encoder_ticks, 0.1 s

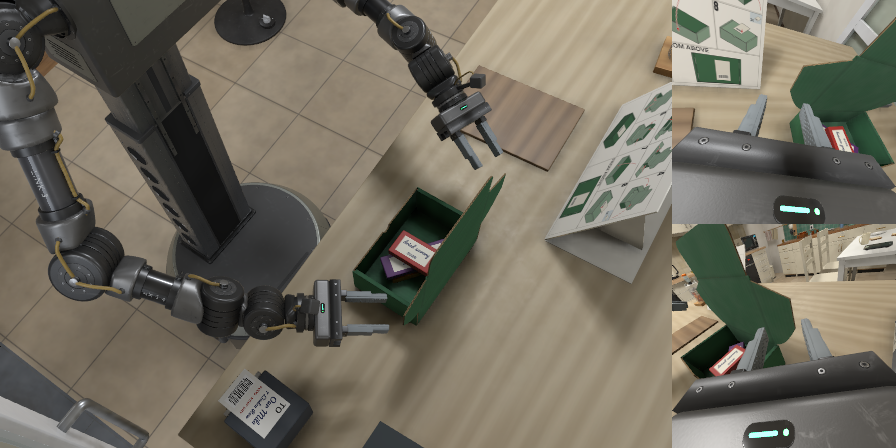R joints 21 26 -41 73 -7 9 31, 647 -156 172, 78 60 -18, 61 -79 0, 47. L joints 11 23 -20 89 -15 -23 37, 632 239 172, 84 -31 -44, -28 -95 13, 47. Torso joints 946. Base. Camera 894 -478 1265, -34 34 -88, 80 59 -8
2290,2339,1584,2877,1963,2148,2402,47,2170,2314,1824,3060,1877,1782,2463,47,946,0,0,2048

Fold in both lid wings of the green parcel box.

2290,2339,1584,2876,1963,2149,2403,47,2190,2328,1810,2991,1852,1938,2421,47,946,0,0,2048
